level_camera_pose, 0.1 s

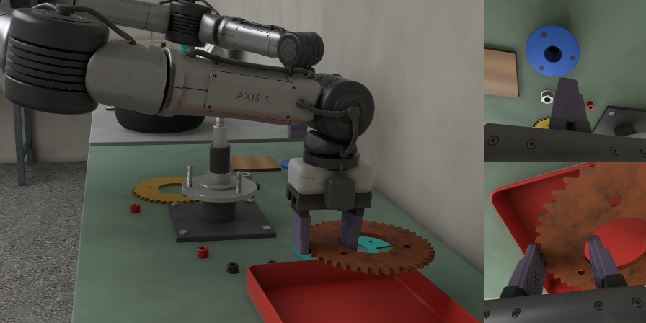R 114 317 781, -1 100 -1, 98 1 21, 53. L 125 307 1355, 1 100 -2, 19 -3 -98, 0. Base. Camera 418, 1 27 96, 100 -3 0
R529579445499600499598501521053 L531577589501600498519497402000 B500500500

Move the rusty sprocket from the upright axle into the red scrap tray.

R528580437500600500600500507044
